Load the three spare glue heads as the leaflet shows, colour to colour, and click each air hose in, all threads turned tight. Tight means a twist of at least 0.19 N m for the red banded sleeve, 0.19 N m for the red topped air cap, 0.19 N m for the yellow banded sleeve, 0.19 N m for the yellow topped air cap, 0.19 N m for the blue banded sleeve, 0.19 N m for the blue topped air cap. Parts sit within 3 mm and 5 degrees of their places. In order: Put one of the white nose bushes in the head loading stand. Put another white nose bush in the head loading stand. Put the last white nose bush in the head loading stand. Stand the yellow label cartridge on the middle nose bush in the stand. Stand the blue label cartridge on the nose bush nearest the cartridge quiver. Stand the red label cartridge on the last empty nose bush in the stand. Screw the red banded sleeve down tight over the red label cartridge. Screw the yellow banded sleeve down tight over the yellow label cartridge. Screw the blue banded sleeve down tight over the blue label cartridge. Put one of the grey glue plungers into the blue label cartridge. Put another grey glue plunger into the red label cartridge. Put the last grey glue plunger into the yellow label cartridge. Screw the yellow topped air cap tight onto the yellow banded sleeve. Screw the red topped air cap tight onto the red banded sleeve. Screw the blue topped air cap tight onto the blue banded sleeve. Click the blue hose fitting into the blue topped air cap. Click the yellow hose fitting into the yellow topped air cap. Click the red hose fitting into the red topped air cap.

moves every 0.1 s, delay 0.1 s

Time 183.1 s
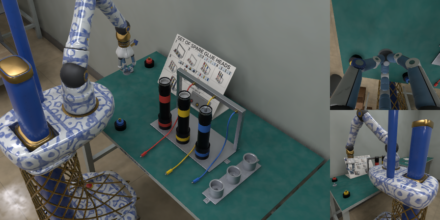C542 R448806671500600501544501410007t500491646i512507646m490506646e421681630

R528463462499498500500
R528462463498497500500
R527461464498497500500
R528461464499497500500
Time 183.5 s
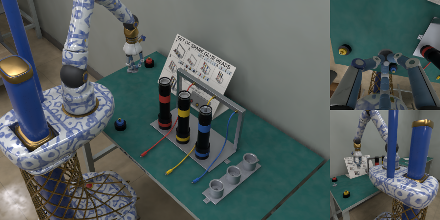C542 R459792657500600501547501412007t500491646i512507646m490506646e424670614

R528462464499497501500
R529463462499496501500
R530464462499496500500i486492491m513494493
R531468460499496500500
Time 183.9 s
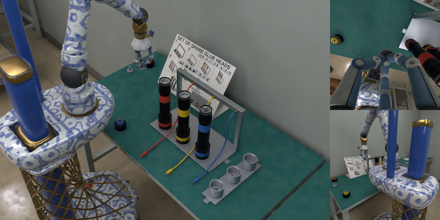C542 R473774640500600501552501414007t500491646i512507646m490506646e424663599

R532473459499496500500
R534481457499496500500
R534488455499496500500
R531496460499496500500
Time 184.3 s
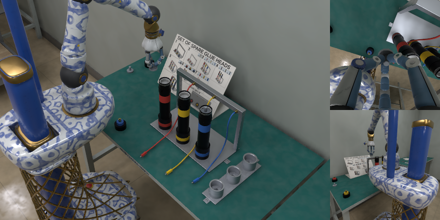C542 R487764622500600501557501418007t500491646i512507646m490506646e424660590

R526501466499497500500
R519503476
R512503485499499499500
R506501493
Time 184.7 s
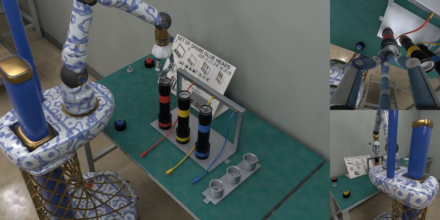C542 R498764609500600500560500420007t500491646i512507646m490506646e429662589

hold
hold
hold
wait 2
R499500501
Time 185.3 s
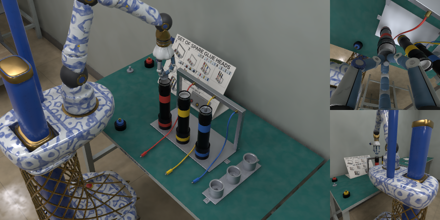C542 R499764608500600499560499420007t500491646i512507646m490506646e430662589

hold
hold
R500500500
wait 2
R501501499
R503503498
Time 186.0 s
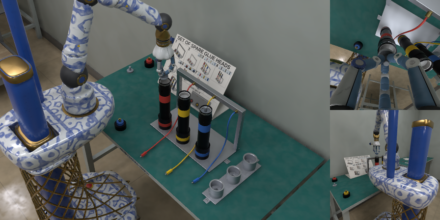C542 R498765609500600499560499420007t500491646i512507646m489506646e430662590

R503504499
R501505500t500509495m514495493
R500505500
R500506500
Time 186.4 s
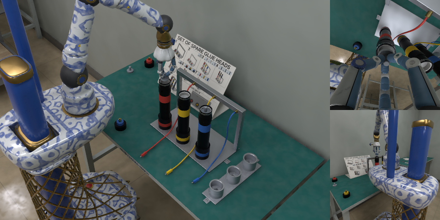C542 R499767608500600499560499420007t500491646i512507646m490506646e431662590

R500506500
R500505500
R499505500
R499506500
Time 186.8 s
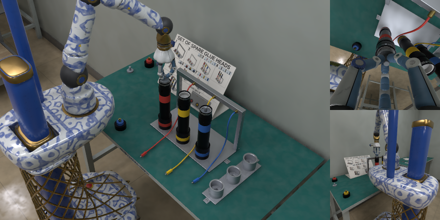C542 R499769608500600499560499420007t500491646i512507646m490506646e432663591

R500506500
R500505500
R500505500
R500506500
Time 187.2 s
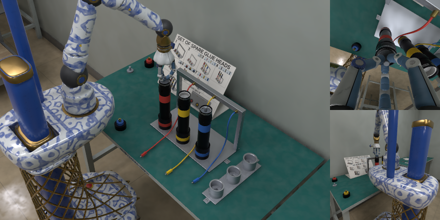C542 R499772608500600499560499420007t500491646i512507646m490506646e433663592

R500506500
R500506499
R500505499
R500505500
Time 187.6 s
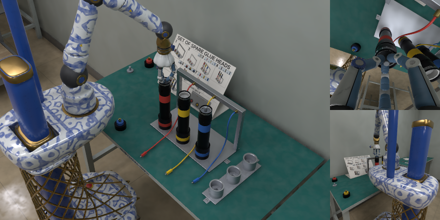C542 R499774608500600499560499420007t500491646i512507646m490506646e434664593

R500500500
R500499500
hold
hold
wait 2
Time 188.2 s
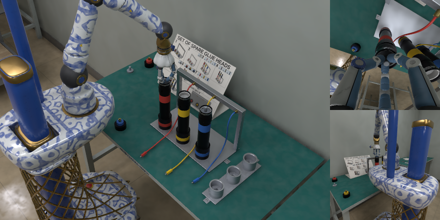C542 R499774608500600499560499420007t500491646i512507646m490506646e434664593

R500500500501498500500t500507497i488493494m512495494
R500500500501495500500t500503499i495497498m505498498
R500500500500494500500t500499500i501500500m499500500
R499499501500495500500m499501500
R499496501500497500500t500498499i501501499m499501499
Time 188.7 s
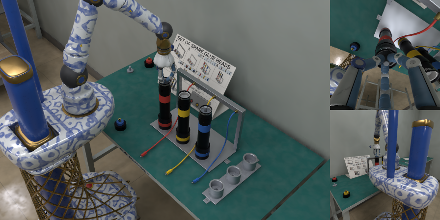C542 R499774608501600500564500424009t500490646i513507646m489506646e434664593

R498493502t500498499i502501499m499501499
R493489508500499500500t500495500i504502500m496503500
R487488516500498500500t500488501i509505501m491505501
R479491527500497500500t500486501i510506501m490506501
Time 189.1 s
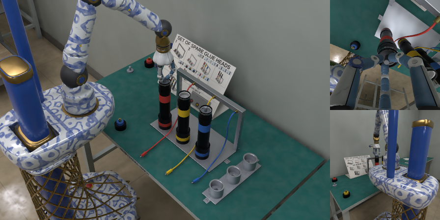C542 R498771610501600500567500426014t500487645i515509646m487508646e432663592

R472496536500495501500i507504500
R468504543500494501500i502502500
R467511546500494501500
R468516547500494500500
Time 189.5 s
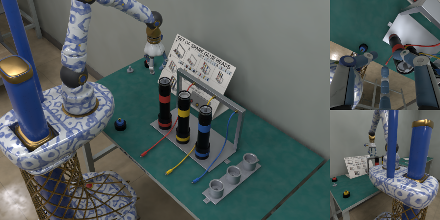C542 R486770624500600500572500430037t500474646i524514646m477513647e426662592

R470519547500494500500
R474524548501494500500
R478527548501494501500
R483530548501494501500
